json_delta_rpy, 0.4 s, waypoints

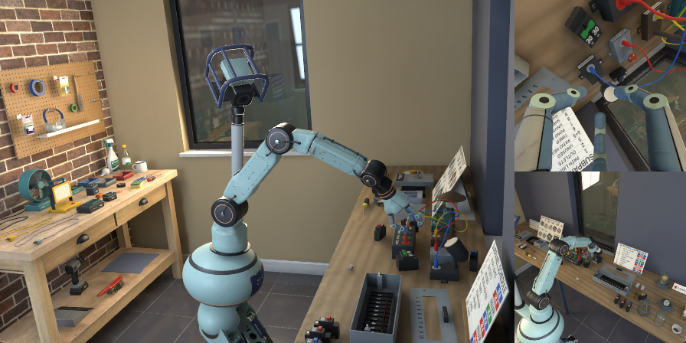R 671 39 216, 49 27 -83, 74 39 56, 46, tips 0 -31 147, 27 16 146, -27 15 147. Base. Camera 749 -1683 908, -34 90 -26, 94 33 -10

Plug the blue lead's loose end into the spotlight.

{"arm": {"position": {"x": -67.0, "y": -2.2, "z": 38.0}, "rotation": {"roll": 0.0, "pitch": 1.6, "yaw": 0.1}, "thumb": {"thumb_x": 0.0, "thumb_y": -0.2, "thumb_z": 0.0}, "index": {"index_x": 0.2, "index_y": 0.2, "index_z": 0.0}, "middle": {"middle_x": -0.3, "middle_y": 0.1, "middle_z": 0.0}}, "base": {"forward": 0.0, "left": -0.4, "turn_left": 0.0}}
